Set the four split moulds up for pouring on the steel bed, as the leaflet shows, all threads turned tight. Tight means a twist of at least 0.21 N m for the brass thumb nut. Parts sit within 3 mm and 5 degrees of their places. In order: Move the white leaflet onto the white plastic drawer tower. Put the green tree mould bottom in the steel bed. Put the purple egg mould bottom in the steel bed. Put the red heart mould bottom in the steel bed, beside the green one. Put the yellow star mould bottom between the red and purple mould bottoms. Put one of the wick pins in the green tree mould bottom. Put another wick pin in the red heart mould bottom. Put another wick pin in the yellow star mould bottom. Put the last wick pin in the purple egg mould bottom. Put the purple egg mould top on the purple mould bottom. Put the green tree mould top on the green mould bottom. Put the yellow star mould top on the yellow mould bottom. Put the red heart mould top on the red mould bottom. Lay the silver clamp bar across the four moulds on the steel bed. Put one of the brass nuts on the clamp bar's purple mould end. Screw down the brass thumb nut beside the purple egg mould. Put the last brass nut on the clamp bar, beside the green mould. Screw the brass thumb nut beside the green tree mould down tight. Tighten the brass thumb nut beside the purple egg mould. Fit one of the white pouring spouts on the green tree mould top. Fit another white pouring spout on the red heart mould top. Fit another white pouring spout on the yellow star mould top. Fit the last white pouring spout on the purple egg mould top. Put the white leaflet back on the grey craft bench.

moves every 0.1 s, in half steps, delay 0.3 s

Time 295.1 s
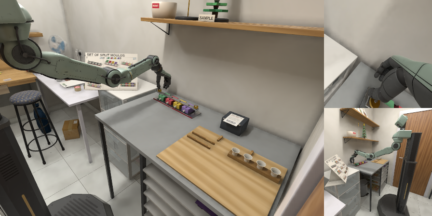C530 R507634571500600500573500568035t527529649i531583650m508584650r487548579e432585482

R487502466t495494500
R477502477t500496501
R468502490t503497501
R467502501t504498501
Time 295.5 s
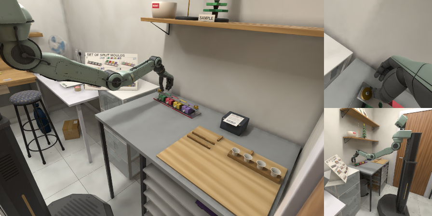C530 R510634564500600500573500568032t517532648i531583650m508584650r487548579e433589479

R466502513
R472500526t506499500
R482500534t507501500
R498500538t507505500
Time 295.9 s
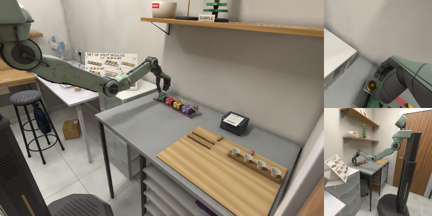C530 R505634562500600500573500568037t515528649i531583650m508584650r487548579e429597476

R512498536
R525498524t502508499
R536498511t501511498
R540498502t499518498
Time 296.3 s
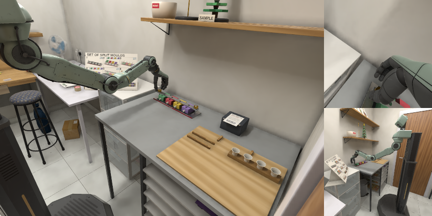C530 R501635569500600500573500569041t522523649i531583650m508584650r487548579e428594480

R541498489t496524497
R537498477t495529497
R532498465t490532495
R522498457t486533495
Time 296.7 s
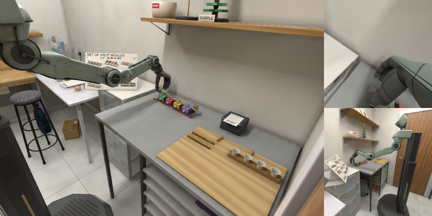C530 R506635570499600499573502568053t529511650i531583650m508584650r487548579e432585483

R509500458t482530494
R508498461t480525494
R512498468t482518494
R503496481t488513495
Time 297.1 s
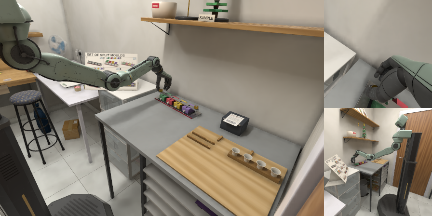C530 R507635565499600500573500568036t536528649i531583650m508584650r487548579e432590479

R476496494t495500500
R459496503t503485505
R456498514t506482506i500498500
R462500514498488501500t506486504i499492499
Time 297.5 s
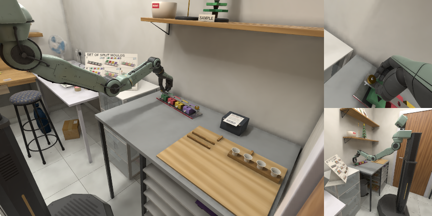C530 R509634559500600500573500568016t513548643i531583650m508584650r487548579e432596475

R475502509499464502500t503493501i499490499m501496499
R486504502499442502500i499492499m502490498
R495504495499434502500i500497499m502486497
R498502494501432502500i500501500m501485497
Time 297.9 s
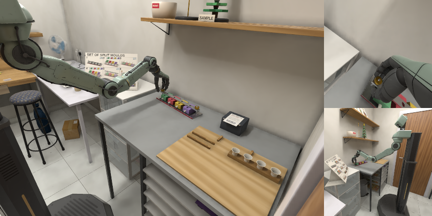C530 R502633562501600500569499573040t519531649i531586650m507594652r487548579e428599475

R500500494501438502500m500486497
R502500493501450502500i500502500m499489497
R503500495501466502500i500501500m499491497
R503502495501480502500i500501500
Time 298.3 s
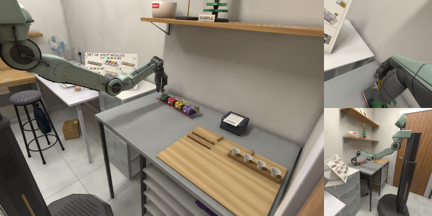C530 R500634562501600500526500596035t519529648i531582650m509586650r487548579e434594474

Rm499494498
R503502495500498500500
Rm499496498
R501502496m499496499
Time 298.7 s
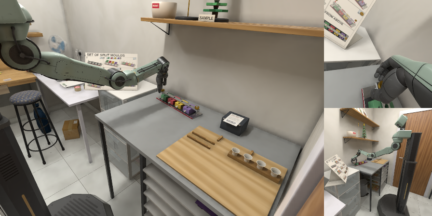C530 R501634562500600500504500600034t519529648i531583650m509581649r487548579e440585474

Rm499497499
hold
hold
R503480497m499497499
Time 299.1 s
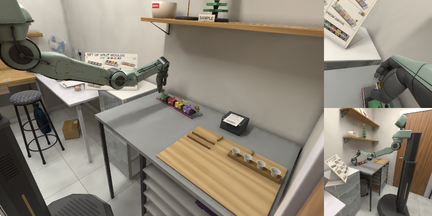C530 R500634562500600500503500600034t519529648i531583650m508582649r487548579e441585474

R503458497m499497500
R503434497m500497499
R499426498m501501500
R499436502500500500500m501504501
R499456502
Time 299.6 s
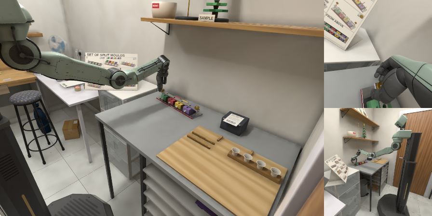C530 R501630562500600500503500600034t519529648i531583650m507581649r487548579e441584474

R498474501
R500484500
R500492500
hold
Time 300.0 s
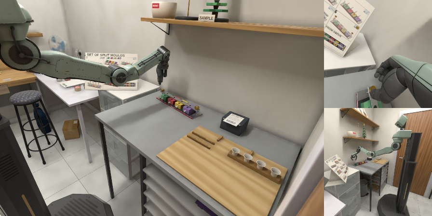C530 R501617561500600500504500600035t519529648i531583650m508583650r487548579e442580476

hold
hold
R502498499
hold
hold
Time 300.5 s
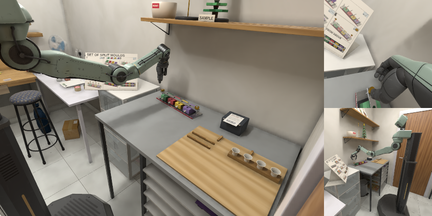C530 R501615562500600500504500600035t519529648i531583650m508583650r487548579e442579476

hold
R498482492502504499500
R493466483502510499500
R488470472504516499500
R484484465506520500500
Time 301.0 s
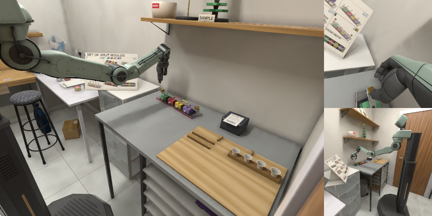C530 R501615561500600500504500600035t519529648i531583650m508583650r487548579e443579476

R483490461506524500500
R482490457504526501500
R478492450504528499500
R474496443506530498500
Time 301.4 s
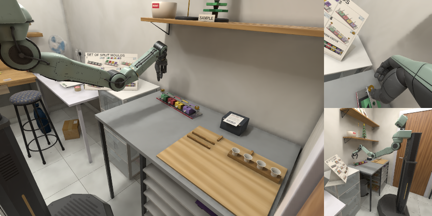C530 R499609556501600504515496599035t519529648i531583650m508583650r487548579e440589472

R474496441506532498500
R472494433506534498500
R465494423506534498500
R460494413505534496500
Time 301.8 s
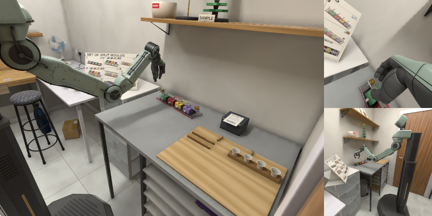C530 R494607546504600508535491593035t519529648i531583650m508583650r487548579e433603466

R457492402505530496500
R453492395503526497500
R456492400501522498500
R464494414500516500500
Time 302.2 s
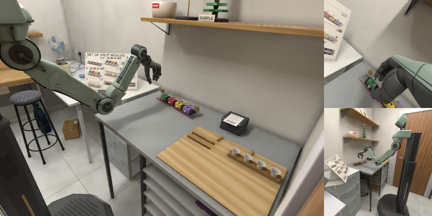C530 R487605529509599513558484580035t519529648i531583650m508583650r487548579e424616457

R473496437498510501500
R482498457496506501500
R489500474
R494500487498502501500
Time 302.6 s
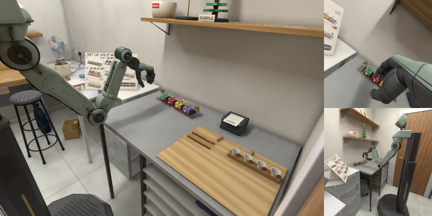C530 R478603508514598515570479569035t519529648i531583650m508583650r487548579e416626447

R498500494
hold
hold
hold
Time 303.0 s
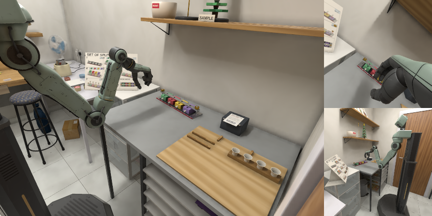C530 R475602501515598514572480567035t519529648i531583650m508583650r487548579e415627445

R498498501
B500500504
B500500511
B500500518
B500500523
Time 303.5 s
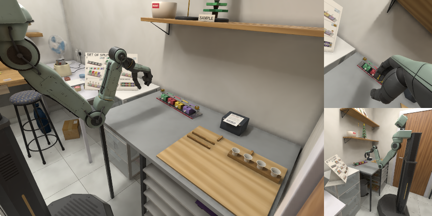C530 R475602501515598513572480567035t519529648i531583650m508583650r487548579e415627445

R499500502 B500500528
B500500534
R498500500500498500500 B500500539
B500500543
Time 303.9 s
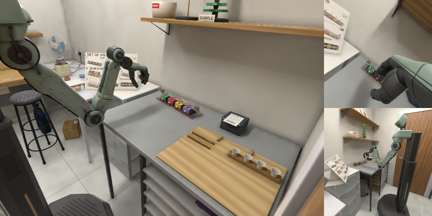C530 R468602508514598514568480571035t519529648i531583650m508583650r487548579e412627448

R500500500 B500500547
B500500551
B500500555
R498500502 B500500559
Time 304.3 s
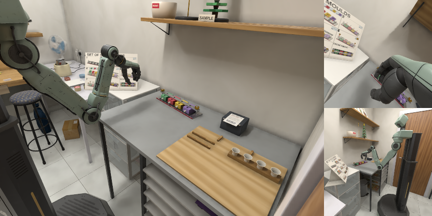C530 R454602520512598516558480579035t519529648i531583650m508583650r487548579e406627453

B500500562
B500500564
B500500566
B500500568
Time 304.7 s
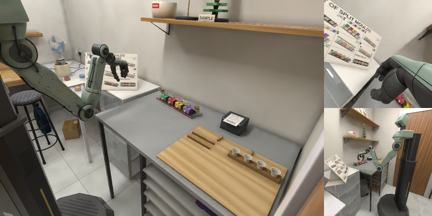C530 R431602534509598518544480588035t519529648i531583650m508583650r487548579e396627460

B500500569
B500500569
B500500569
B500500569
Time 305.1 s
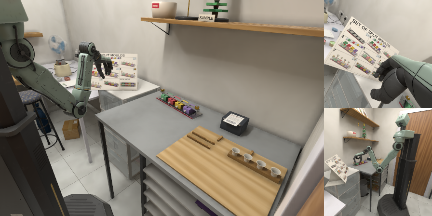C530 R401602545505598519525480595035t519529648i531583650m508583650r487548579e382627465

B500500569
B500500567
B500500565
B500500562
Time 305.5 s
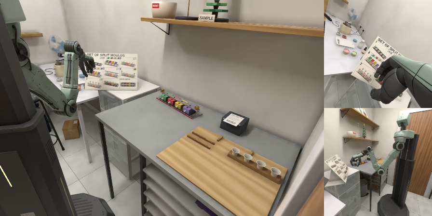C530 R369602550501598520504480598035t519529648i531583650m508583650r487548579e367627468

B500500560
B500500556
B500500553
B500500549
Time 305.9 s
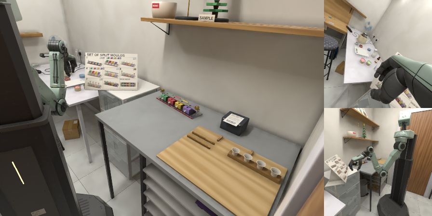C530 R338602549497598520485480597035t519529648i531583650m508583650r487548579e353627468

B500500545
B500500540
R502500499 B500500535
R503500500 B500500530
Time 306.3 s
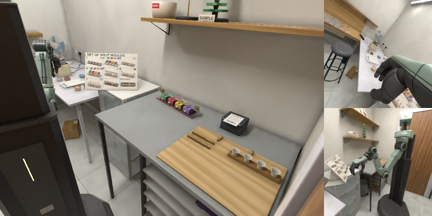C530 R315602543494598519470480593035t519529648i531583650m508583650r487548579e341627465

B500500525
B500500519
B500500513
R503500501 B500500508
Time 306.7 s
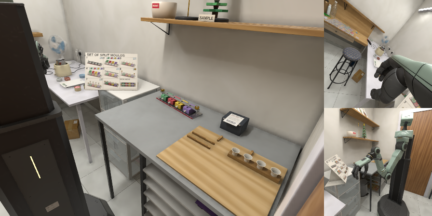C530 R300602537492598518460480590035t519529648i531583650m508583650r487548579e334627462

B502500503
R500500500 B510500500
R498500501 B523500499
B536500499
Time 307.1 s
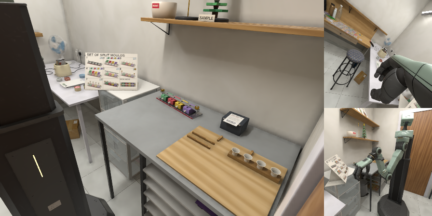C530 R295602535492598518457480588035t519529648i531583650m508583650r487548579e331627461

B545500499
B550500499
B551500500
B548500500
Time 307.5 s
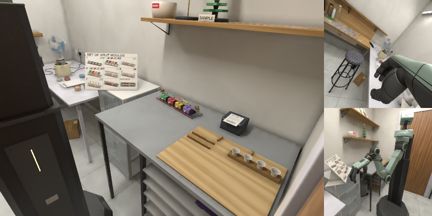C530 R288602544491598518457480588035t519529648i531583650m508583650r487548579e325627468

B541500500
B530500500
B517500500
B506500499
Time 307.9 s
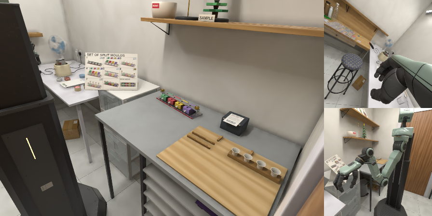C530 R273602560492598518457480588035t519529648i531583650m508583650r487548579e310627484

B500500495
B499500490
B500500484
B500500479
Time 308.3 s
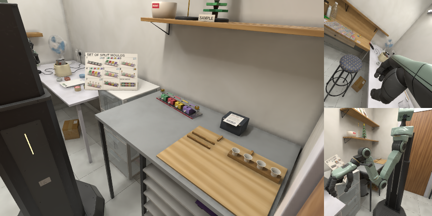C530 R269602565492598518458480588035t519529648i531583650m508583650r487548579e304627491

R501500502500502500500 B500500474
B500500469
B500500464
B500500459
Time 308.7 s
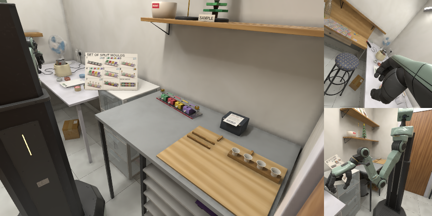C530 R276603568493598518462480591035t519529648i531583650m508583650r487548579e307627492

B500500455
B500500451
R501500499 B500500448
B500500444
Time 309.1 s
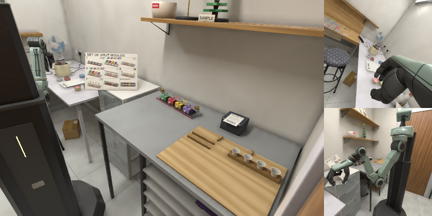C530 R293602574495598519474480594035t519529648i531583650m508583650r487548579e314627494

B500500441
R502500501 B500500438
B500500435
B500500433
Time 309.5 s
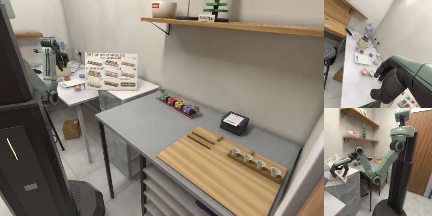C530 R318602578498598520490480597035t519529648i531583650m508583650r487548579e326627497

B500500432
B500500431
B500500431
B500500430
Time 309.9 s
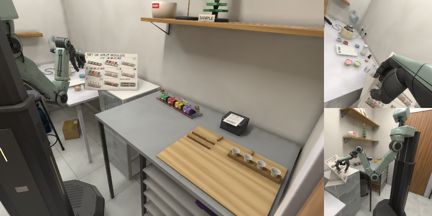C530 R350602579502598520509480598035t519529648i531583650m508583650r487548579e340627497

B500500430
B500500431
B500500432
B500500433
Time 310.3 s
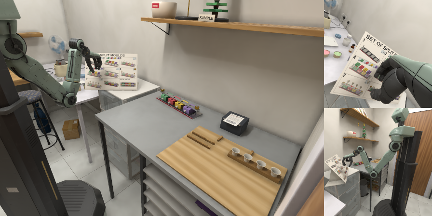C530 R382602572506598519530480593035t519529648i531583650m508583650r487548579e355627494

B500500435
B500500438
B500500441
B500500443
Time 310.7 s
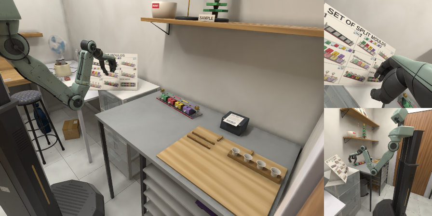C530 R411602559510598517548480585035t519529648i531583650m508583650r487548579e369627489

B500500446
B500500450
B500500455
R498500500 B500500459
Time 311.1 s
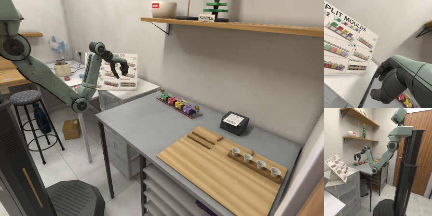C530 R434602543513598515563480575035t519529648i531583650m508583650r487548579e380627481

B500500463
B500500468
B500500473
B500500479
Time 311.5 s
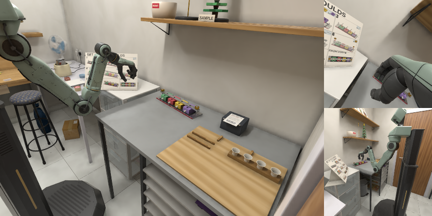C530 R449602529515598513572480566035t519529648i531583650m508583650r487548579e388627474

R499500503 B500500484
B500500489
B500500494
hold
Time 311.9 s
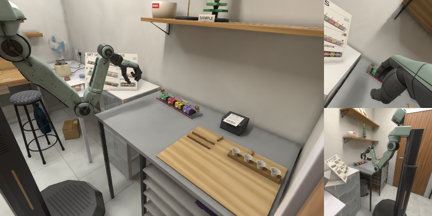C530 R457602520516598512577480560035t519529648i531583650m508583650r487548579e392627470

hold
R501500502
R514506514498504501500
R528514528499508503500
R545524545498514505500
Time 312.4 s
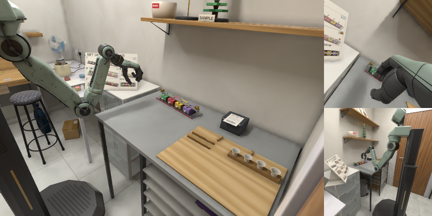C530 R458602518516598512578480559035t519529648i531583650m508583650r487548579e393627468

R561530558496518506500
R571534569496520506500
R576536576496522506500
R574536575496522506500
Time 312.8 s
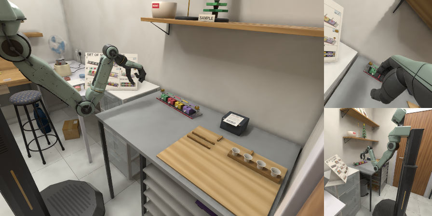C530 R464605524514599510582483554035t519529648i531583650m508583650r487548579e394626472

R570534570498520505500
R567532564500520504500
R562528560500518504500
R560528556499516503500
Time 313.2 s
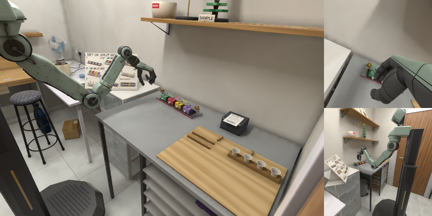C530 R480613539509600503591491541035t519529648i531583650m508583650r487548579e400617482

R555526554499516503500
R551526549501516502500
R546522542501514502500
R536520533501510502500
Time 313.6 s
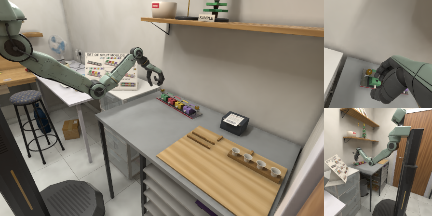C530 R493620553504600501596497529035t519529648i531583650m508583650r487548579e406606491

R526514524500508500500
R516512515502506499500
R509508507
hold
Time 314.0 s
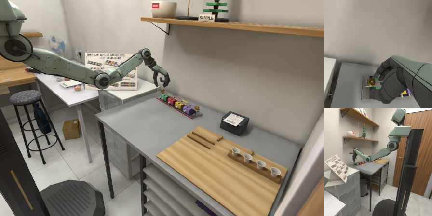C530 R503625562500600499598500519035t519529648i531583650m508583650r487548579e412594498

hold
R499500503
hold
hold
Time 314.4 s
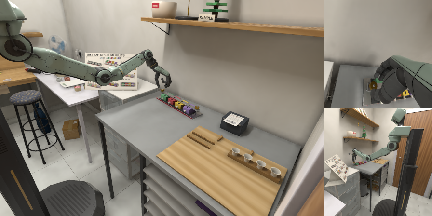C530 R505627564500600500599500517035t519529648i531583650m508583650r487548579e414591500

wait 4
R502498499
hold
hold
hold
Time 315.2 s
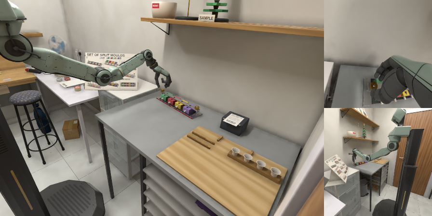C530 R505627564500600500599500517035t519529648i531583650m508583650r487548579e413591500

R499480498
R499456498
R500434500
R498428501
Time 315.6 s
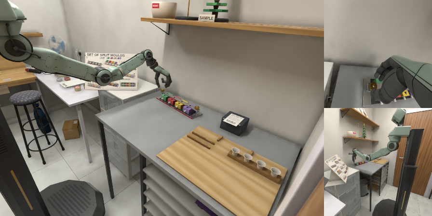C530 R506627564500600500599500517035t519529648i531583650m508583650r487548579e414591500

R501436502
R500456500
R500472500
R500484500
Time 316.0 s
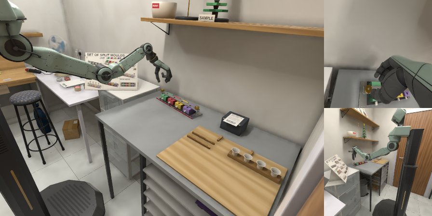C530 R506614564500600500599499517035t519529648i531583650m508583650r487548579e415586501

R500492500
hold
hold
hold
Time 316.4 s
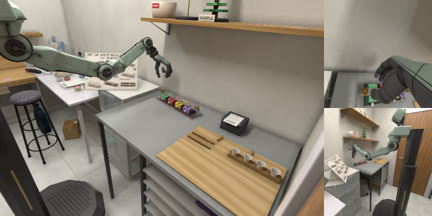C530 R506607564500600500599500517035t519529648i531583650m508583650r487548579e417583502

hold
R500512500500480500500
R499526498500458500500
R502534495500448500500
R503536497501444502500
